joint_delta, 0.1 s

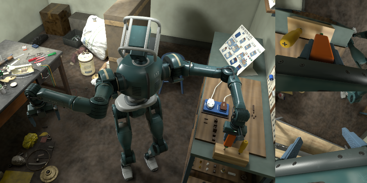R joints 113 13 70 107 64 97 54, 164 -571 345, 0 0 -100, 0 100 0, 110. L joints 98 55 -101 84 -85 86 -11, 518 347 184, 1 -1 -100, -63 -78 0, 42. Torso joints 432. Base. Camera 1017 -387 1253, -68 25 -69, 35 94 0

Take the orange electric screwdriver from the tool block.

L539497492497518527499490 B500500500
